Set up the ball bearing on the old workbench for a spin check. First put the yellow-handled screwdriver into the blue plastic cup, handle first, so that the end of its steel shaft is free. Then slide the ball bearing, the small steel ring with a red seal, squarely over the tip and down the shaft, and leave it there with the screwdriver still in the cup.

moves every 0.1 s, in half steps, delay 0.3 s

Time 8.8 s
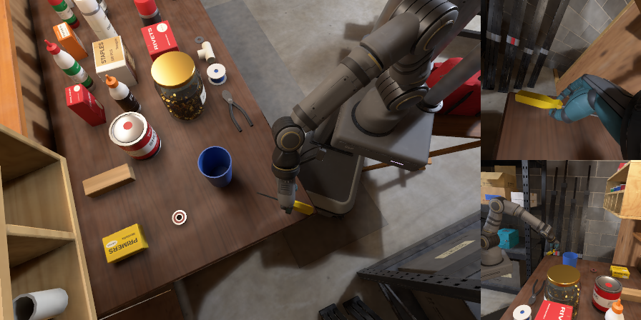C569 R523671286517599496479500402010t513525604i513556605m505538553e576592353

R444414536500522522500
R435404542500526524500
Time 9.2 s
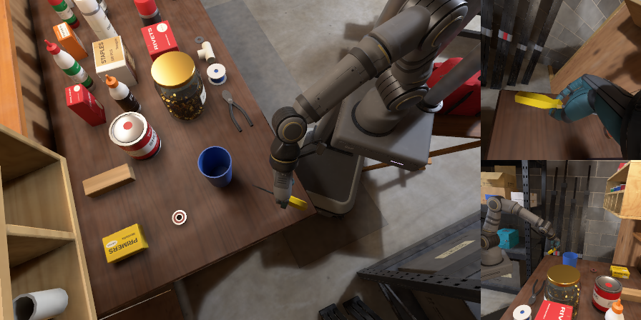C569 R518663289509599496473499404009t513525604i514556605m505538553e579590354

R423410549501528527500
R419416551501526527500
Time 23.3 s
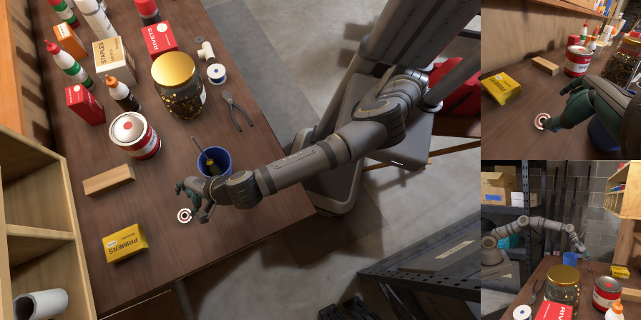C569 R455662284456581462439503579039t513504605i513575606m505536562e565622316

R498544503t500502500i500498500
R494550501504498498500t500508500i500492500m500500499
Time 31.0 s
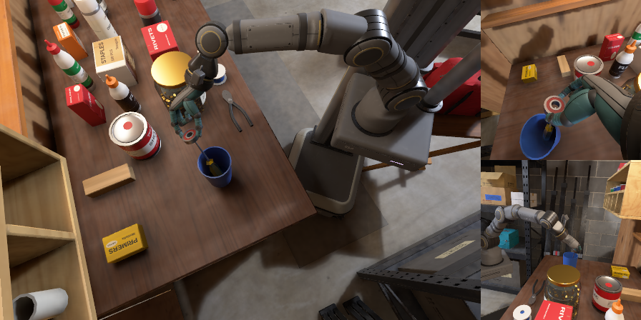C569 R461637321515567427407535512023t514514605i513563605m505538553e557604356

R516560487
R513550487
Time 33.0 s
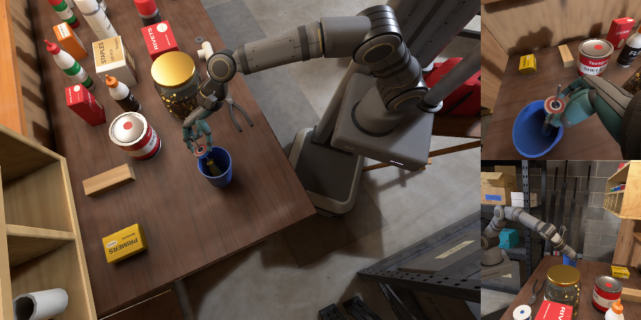C569 R465651318516567427407535512025t513513605i512564606m505538553e560601355

Rt500494500i500507500m500499504
Rt500495500i500506500m500500505
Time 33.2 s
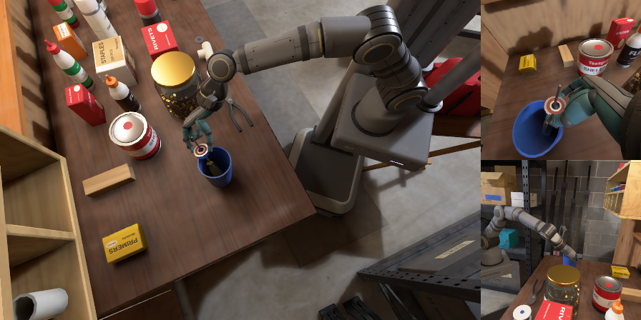C569 R465651318515567427407534512027t513512605i512565606m505538553e560601355

Rt500497500m500500505
Rm500500505
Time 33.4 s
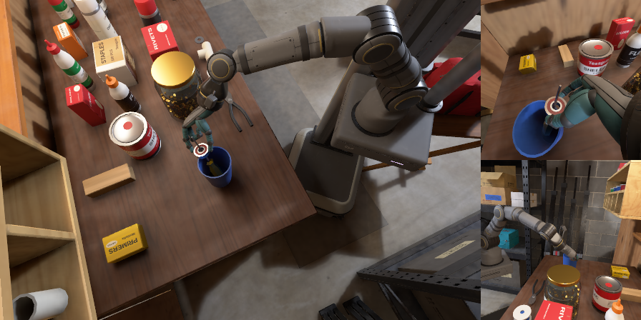C569 R465651318515567427407534512030t512510605i512568606m505537553e560601355

R498494506t500498500i500502500m500500504
R495480521m500500504
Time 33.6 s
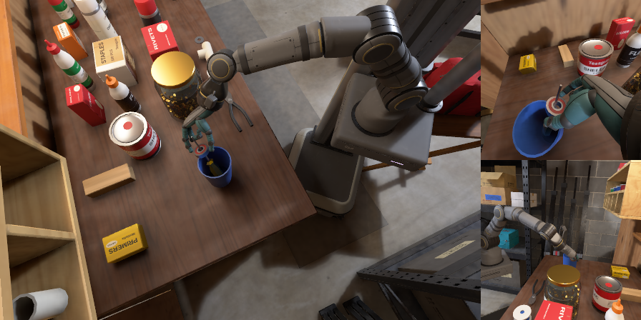C569 R465651318515567427407535512035t512507605i512572606m505537557e560601355

R492466543t500495500i500505500m500500502
R489454565
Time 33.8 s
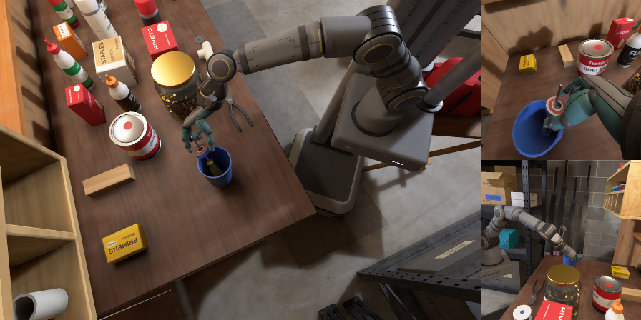C569 R465651318516567427407535512035t512507605i512572606m505537559e560601355

R490448578t500494500i500505500
R490444585
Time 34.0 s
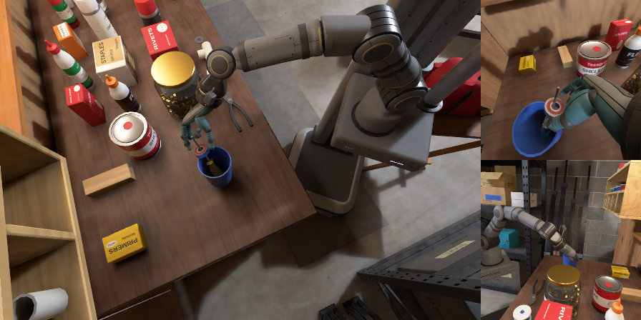C569 R464649320516567427407535512037t512505605i512573606m505537562e560601356

R492450579t500496500i500504500
R494460566
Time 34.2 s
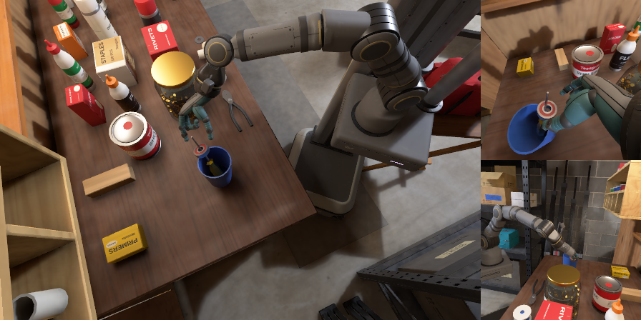C569 R463645326515567427407534512042t512502605i512577606m505537562e560602357

R497474544
hold
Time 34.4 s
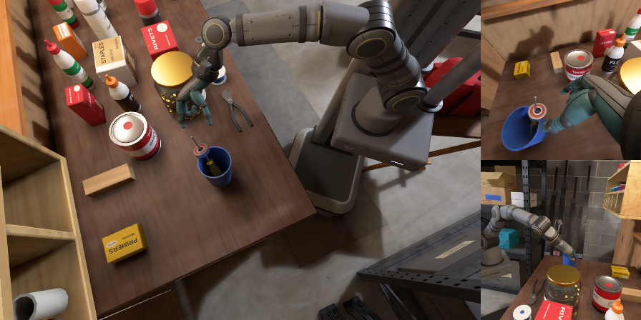C569 R462640333515567427407534512046t512499605i512579606m505537562e559602360

hold
hold
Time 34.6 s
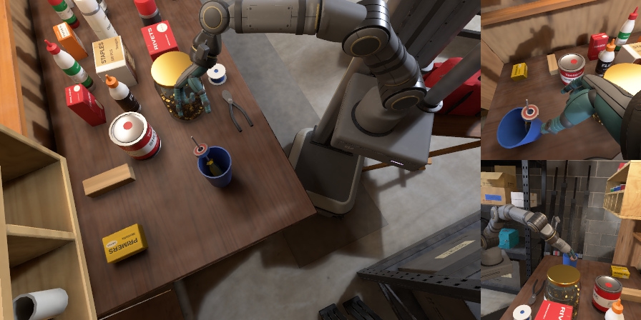C569 R462636339515567427407535512049t512498605i512581606m505537562e558603362

hold
hold
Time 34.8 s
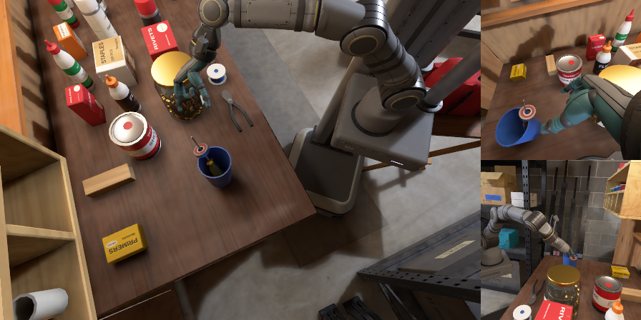C569 R462635341516567427407535512049t512497605i512581606m505537562e557604363

hold
hold
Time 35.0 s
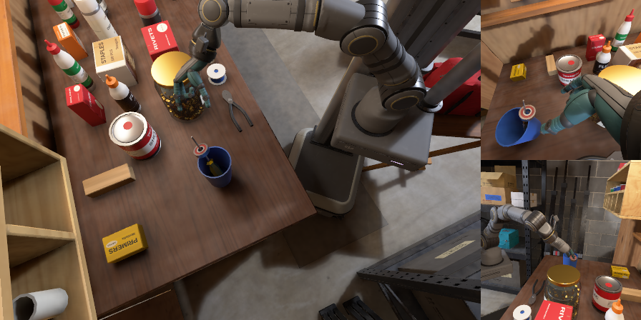C569 R462635341516567427407535512049t512497605i512581606m505537562e557604363

hold
hold
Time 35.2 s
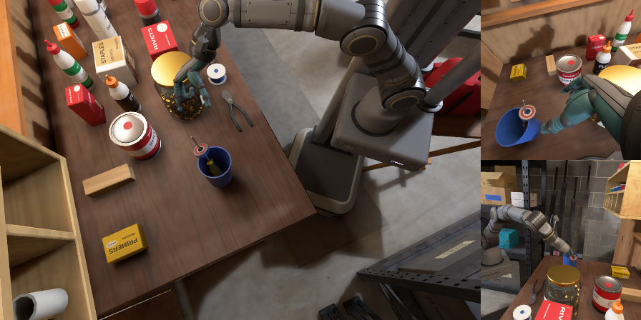C569 R462635341516567427407535512049t512497605i512581606m505537562e557604363

hold
hold
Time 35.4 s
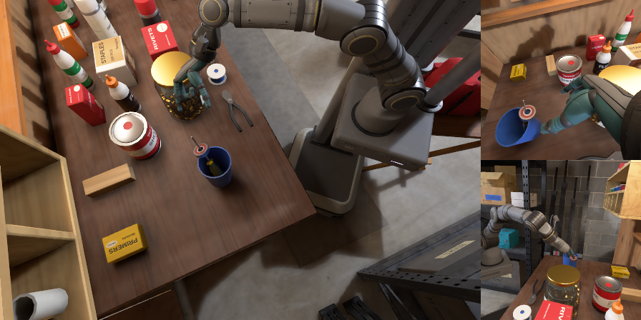C569 R462635341516567427407535512049t512497605i512581606m505537562e557604363

hold
hold
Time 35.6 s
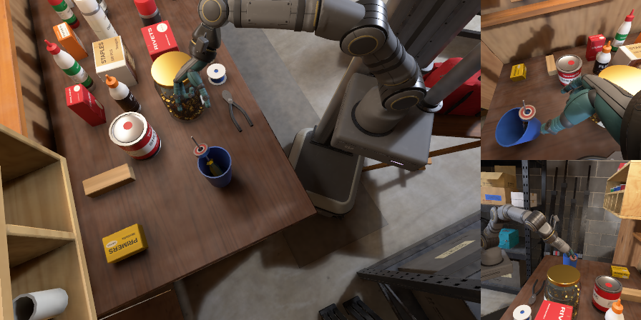C569 R462635341516567427407535512049t512497605i512581606m505537562e557604363

done
